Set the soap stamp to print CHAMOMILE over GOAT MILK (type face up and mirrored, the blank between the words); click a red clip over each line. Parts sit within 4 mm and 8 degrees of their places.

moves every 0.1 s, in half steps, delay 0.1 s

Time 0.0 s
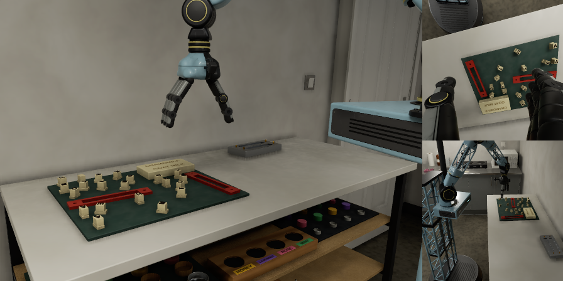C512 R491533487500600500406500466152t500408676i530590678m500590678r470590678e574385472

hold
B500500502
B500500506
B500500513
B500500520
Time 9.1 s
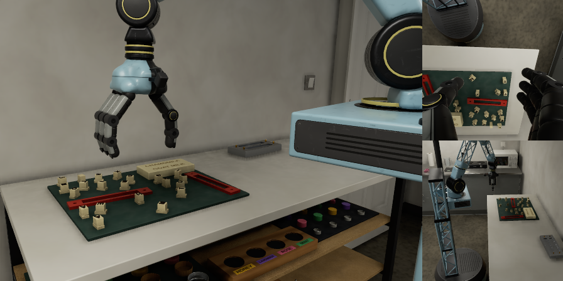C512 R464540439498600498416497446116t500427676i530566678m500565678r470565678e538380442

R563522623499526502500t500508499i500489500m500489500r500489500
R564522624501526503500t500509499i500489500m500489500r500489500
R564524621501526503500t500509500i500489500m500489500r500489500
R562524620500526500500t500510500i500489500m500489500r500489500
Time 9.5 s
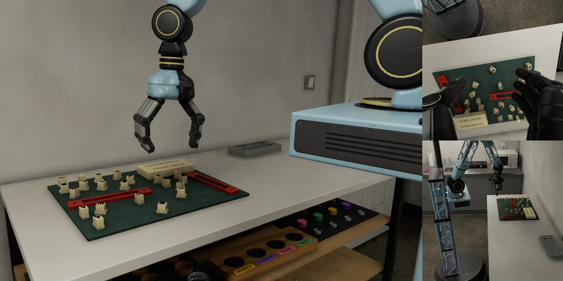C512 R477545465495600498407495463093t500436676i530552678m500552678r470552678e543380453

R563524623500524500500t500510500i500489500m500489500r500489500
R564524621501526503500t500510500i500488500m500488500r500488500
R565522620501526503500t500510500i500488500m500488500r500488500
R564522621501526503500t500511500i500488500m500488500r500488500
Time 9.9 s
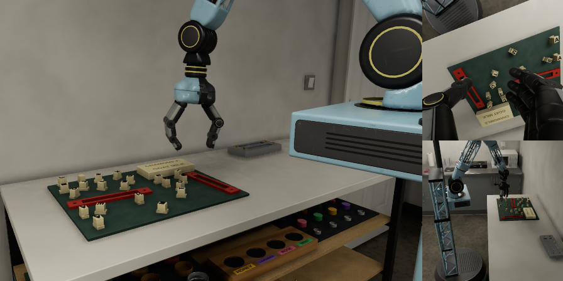C512 R490551490493600498402493481068t500447676i530538678m500538678r470538678e548383466

R563524623502526501500t500512500i500489500m500489500r500489500
R563524623502526501500t500512500i500495500m500495500r500495500
R562522620501526503500t500512500i500495500m500495500r500495500
R564524621502526504500t500512500
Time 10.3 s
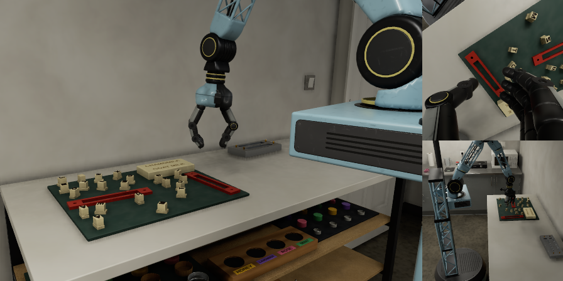C512 R502555516492600499400492500044t500460676i530527678m500527678r470527678e554388481

R564524621503526502500t500504500i500499500m500499500r500499500
R564524621503526502500t500506498i500495499m500495499r500495499
R562522620501526503500t500501500i500499500m500499500r500499500e525534560
R564524621501526503500t500504500e526536558
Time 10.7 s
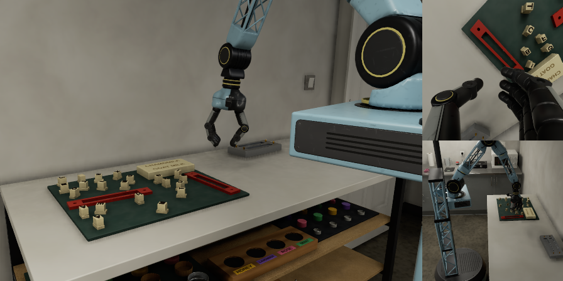C512 R515560541490599501402490519031t500469675i530523678m500523678r470523678e560394494

R562524620503526502500t500503501e529538558
R563524618503526502500t500501500e531540559
R562522620503526502500t500506498i500497499m500497499r500497499
R562524620503526502500t500502500i500501500m500501500r500501500
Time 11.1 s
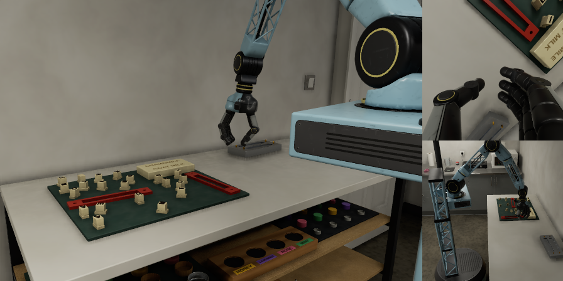C512 R528565567489599504408488537029t500471676i530524678m500524678r470524678e566403507

R562524620503526502500
R562522620503526502500
R564522621503526502500
R562524620503526502500
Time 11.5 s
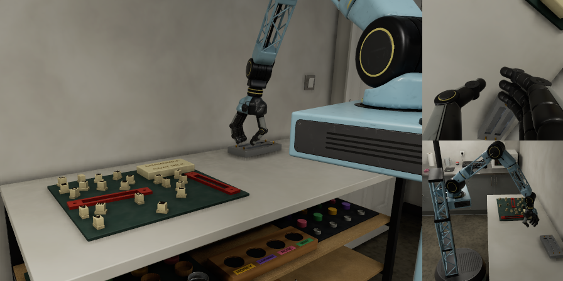C512 R540570592488599507416486553028t500473675i530524678m500524678r470524678e572414519

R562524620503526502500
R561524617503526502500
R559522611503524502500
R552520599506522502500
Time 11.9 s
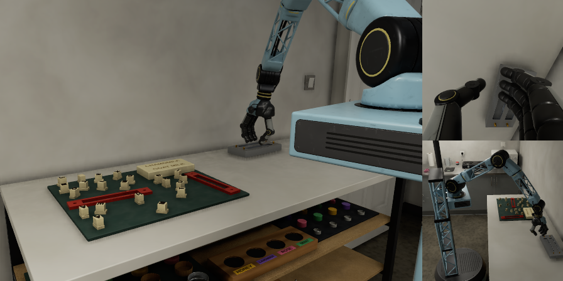C512 R553575618488599509428485568028t500473676i530524678m500524678r470524678e577429530

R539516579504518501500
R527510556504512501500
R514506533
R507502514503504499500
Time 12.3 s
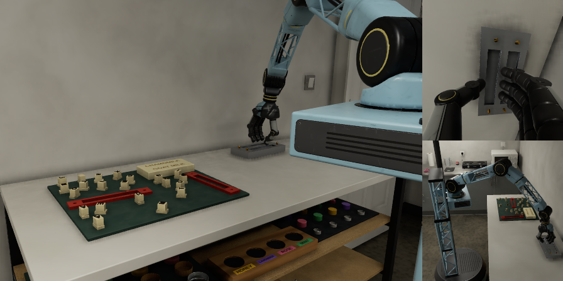C512 R561578633489599513436483575028t500473676i530524678m500524678r470524678e579438535

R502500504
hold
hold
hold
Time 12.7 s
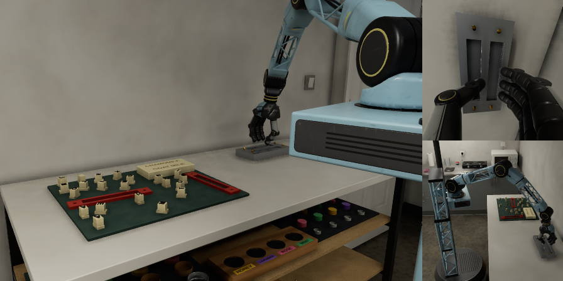C512 R561578634489599513437483576028t500473676i530524678m500524678r470524678e578439535

hold
R494488494493502496500
R487476487485502490500
R474468471481504485500
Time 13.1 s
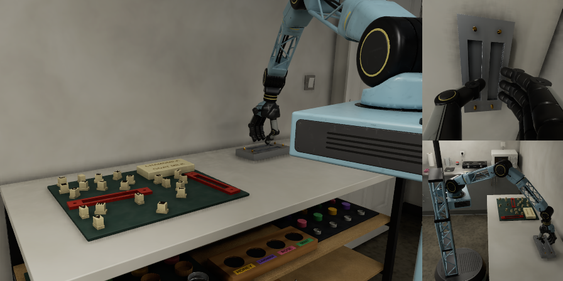C512 R561576633492599509437488577028t500473676i530524678m500524678r470524678e575439534

R467470459481504485500
R475478469488502490500
hold
R501500498
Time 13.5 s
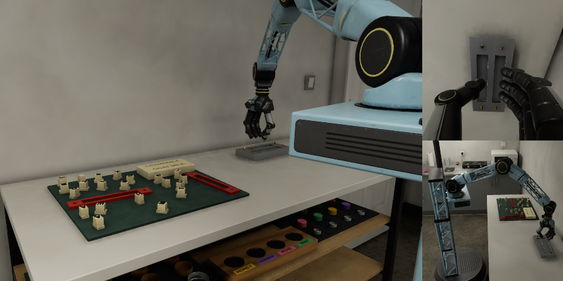C512 R556572627500600501438499579028t500473676i530524678m500524678r470524678e568437532

hold
hold
Rt500490504i500515504m500510503r500515504
Rt500469507i500539506m500531506r500539506
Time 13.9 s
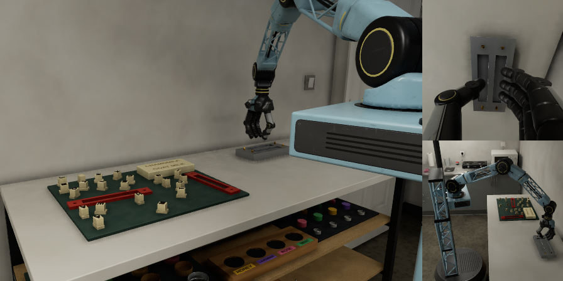C512 R556572627500600500438500579032t500472676i530528679m500527679r470528679e568438532

Rt500449504i500571495m500551503r500571495
Rt500445497i500572483m500551497r500572483
Rt500462494i500550481m500536494r500550481
Ri500524487r500524487
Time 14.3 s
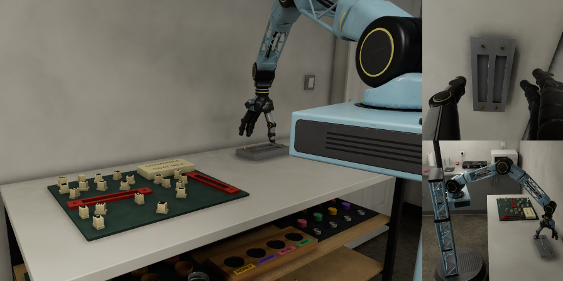C512 R556572627500600500438500579145t500416680i530607670m500584680r470607670e568438532

Rt500490496i500516489r500516489
Ri500512491r500512491
Rt500499499m500499500
Rt500504500m500495500
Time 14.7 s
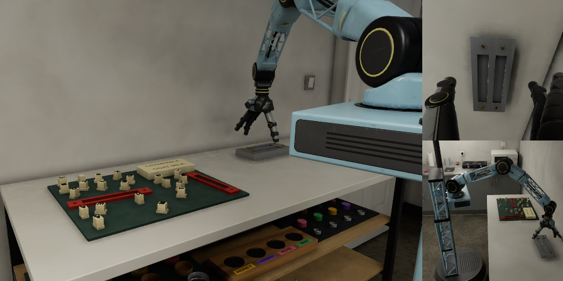C512 R556572627500600500438500579152t500408676i530623658m500590678r470624658e568438532

R498498499500502500500t500508500m500492500
R492492490500504500500t500510499m500491499
R485488476500506500500t500510499m500490499
R469488453500512500500t500509499m500490499
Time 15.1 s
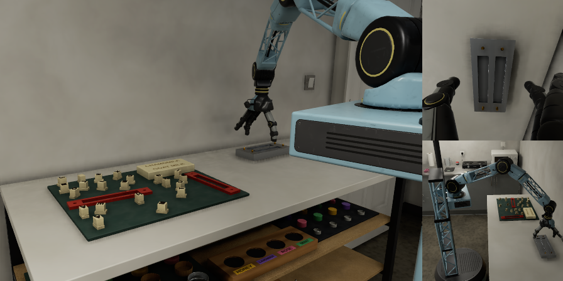C512 R555571625500600500440500580135t500419676i530623659m500578678r470623659e567435531

R453492433500518500500t500507500m500490500
R437496410500522500500t500506500m500490500
R427498397502526501500t500506500m500489500
R422498389502530501500t500507499m500489500e434444437
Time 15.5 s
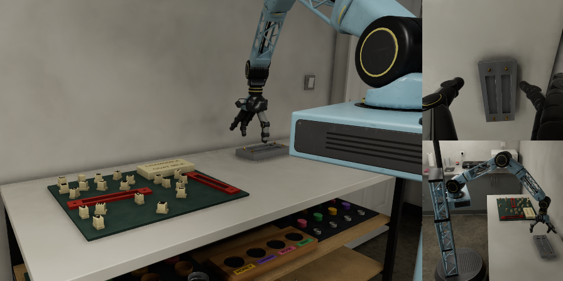C512 R543570607499600501454499589114t500427676i530623659m500565678r470623659e558424522

R424498387500530500500t500508499m500489500
R424498390500528500500t500508499m500489500
R424498390500528500500t500508500m500489500
R422500389500530500500t500509500m500489500
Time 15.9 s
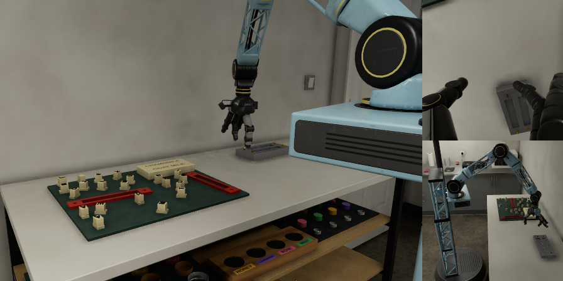C512 R528569584499600503474497597092t500436676i530623659m500551678r470623659e545414508

R421504388498530499500t500509500m500489500
R422506389500528500500t500510500m500488500
R424508387500528500500t500509500m500488500
R424510390500528500500t500509500m500488500
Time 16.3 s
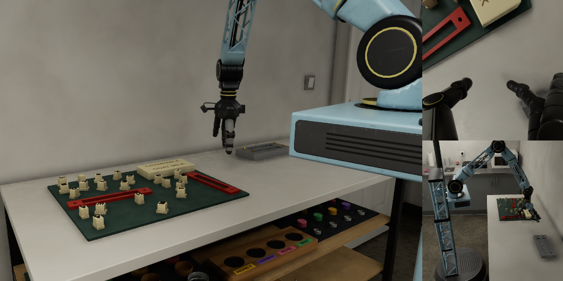C512 R512571560499600503496496600067t500447676i530623659m500537678r470623659e532408493

R422514389500528500500t500510500m500495500
R422516389500528500500t500511500m500496500
R422516389501530498500t500512500
R424516387501530498500t500512500m500498500
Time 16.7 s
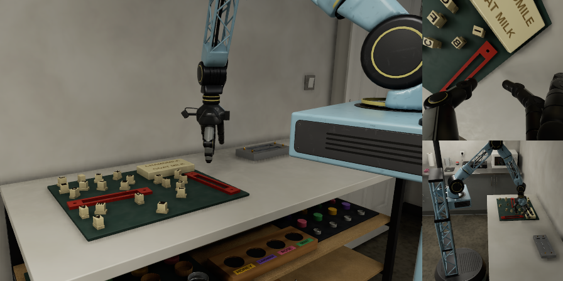C512 R496574537500600504517496598049t500458676i530623659m500530678r470623659e519407477

R424516390500528500500t500502500m500496500
R430514396500526500500t500509498i500499501m500483495r500499501
R436512408500524500500t500502500i500502498m500500501r500502498
R449512425500518500500t500504500m500505501r500502498
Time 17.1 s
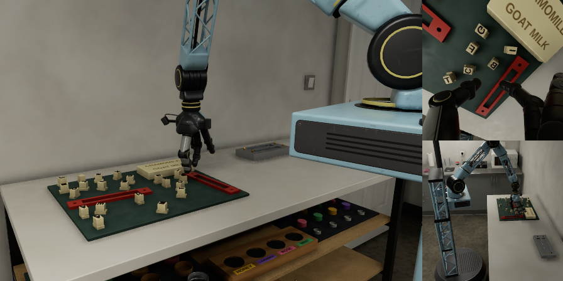C512 R482577515502600505537495593031t500466675i530622659m500521676r470623659e507408460

R463510447500512500500t500502501
R480504472500508500500i500503497r500503497
R490500486
R496500495
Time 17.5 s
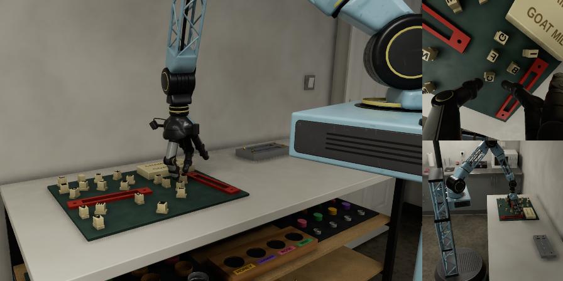C512 R476578508502600505543495590038t500468676i530622659m500529678r470622659e503410453

hold
hold
hold
hold
R501524498500508500500t500504500i500503497m500497500r500502498
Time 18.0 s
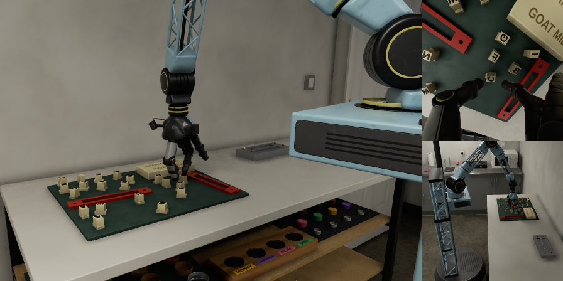C512 R476578507502600505543495590038t500468676i530622659m500529678r470622659e503410453

R502546497500514500500t500505500m500495500
R503548499500512500500t500505500
R502530501t500505500i500503497m500495500r500503497
R503514499t500505500m500495500
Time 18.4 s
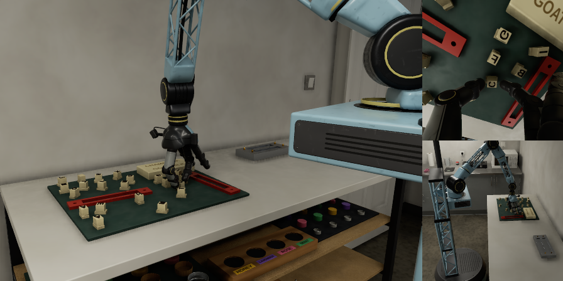C512 R477586507502600504549495587027t500474676i530621660m500524678r470621660e499415456

Rt500505500m500495500
Rt500505500m500495500
Rt500505500m500495500
Rt500502499i500503497m500497499
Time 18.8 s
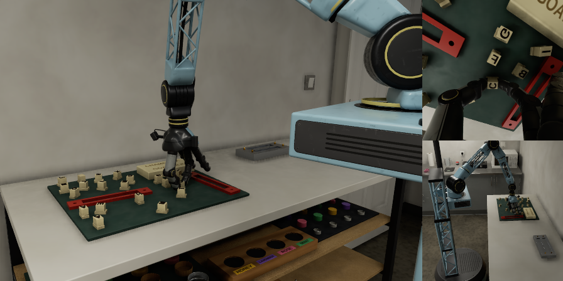C512 R477587507502600504549495587019t500478676i530621660m500520679r470621661e499416456

R500498500t500504498i500499500m500493497r500499500
R500488500i500496503r500496503
R500474500t500506498i500495504m500492497r500495504
R502458501i500497502r500497502
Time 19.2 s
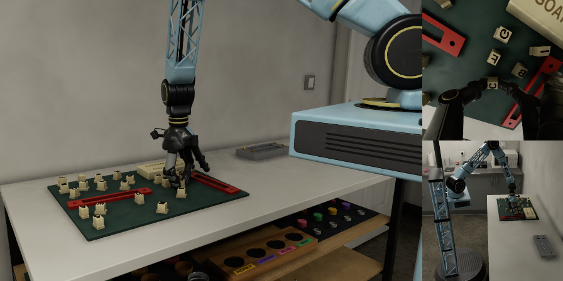C512 R476584507502600504549495587018t500478676i530613667m500519678r470613666e500414455

R503450502i500499501r500499501
R508452510501496498500e515472477
R515462522501494498500e514480493
R531474544498490499500i500501499r500500499e523484523
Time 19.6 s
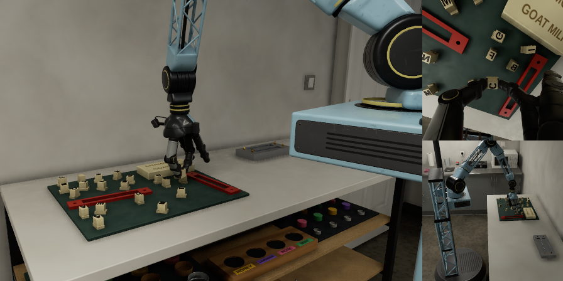C512 R478575509502600505547494588018t500478676i530611668m500519678r470611668e504408452

R547484567498484499500
R563490590500478500500
R571494602500476500500
R577498608500476500500
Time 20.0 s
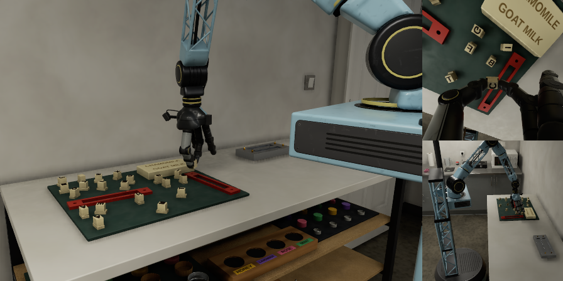C512 R490572526502600505534495594018t500478676i530607671m500519678r470605672e512406465

R579500610500474500500
R577500608500474500500
R577498608500474500500
R577500608500474500500
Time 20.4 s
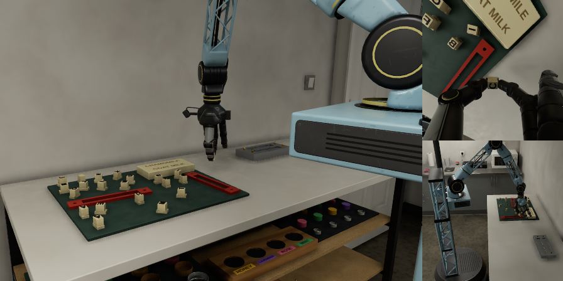C512 R505572549501600505515495599018t500478676i530607671m500519678r470605672e523408484

R578500607500474500500
R578500607502476501500
R577500608502476501500
R577500608500474500500
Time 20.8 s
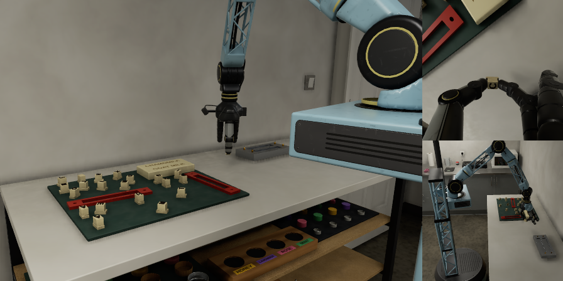C512 R521572572500600505497495600018t500478676i530607671m500519678r470605672e536412500

R577502608500474500500
R577502608502474501500
R578502607502474501500
R577502608502476501500e560542561
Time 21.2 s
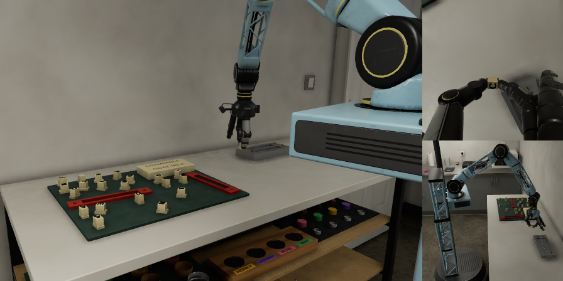C512 R537573595499600505477495597018t500478676i530607671m500519678r470605672e550419515

R575504607500476500500e560548559
R575504607500474500500e562554558
R578504607502474501500e565558555
R577502608502474501500
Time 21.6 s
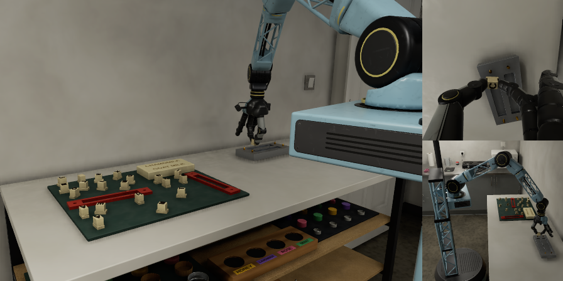C512 R552574618498600504459496591018t500478676i530607671m500519678r470605672e562430527

R575502607502476501500
R571502600502476501500
R564504588502478501500
R552502570503484499500
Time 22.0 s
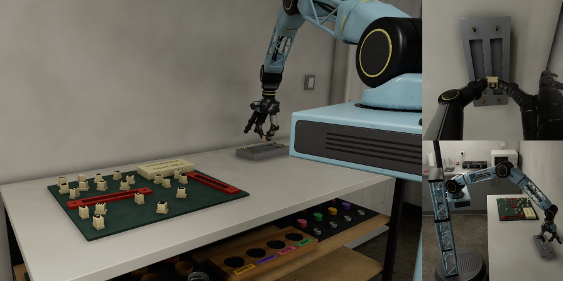C512 R567574639497600503444496583018t500478676i530607671m500519678r470605672e575446537

R535502552503488499500
R519500529
R508502513
R502512504502500501500
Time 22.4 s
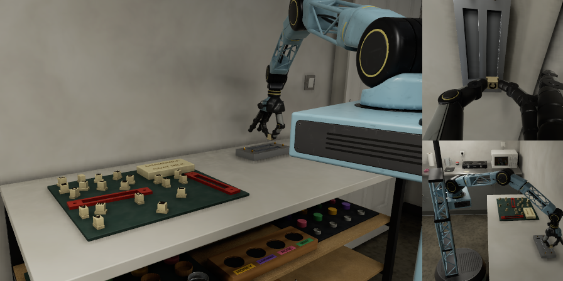C512 R572575646497600503439495579018t500478676i530607671m500519678r470605672e579454541

R500522500
R500524500
R500518500
hold
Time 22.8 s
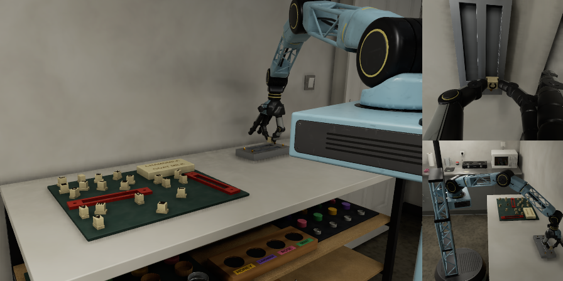C512 R572579646496600504439495579018t500478676i530607671m500519678r470605672e579457541

hold
hold
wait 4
R501506498
R504512498
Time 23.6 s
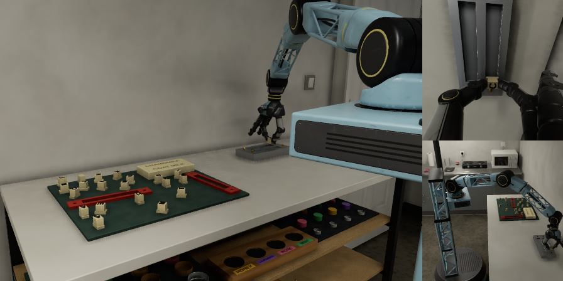C512 R572579646496600504439495579018t500478676i530607671m500519678r470605672e579457542

R504514498
R500510500
R498508499
R500508500
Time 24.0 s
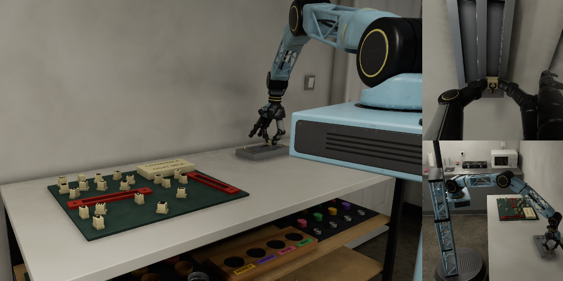C512 R572582646496600504439495579018t500478676i530607671m500519678r470605672e580458542

R502506501
R502506501
hold
hold
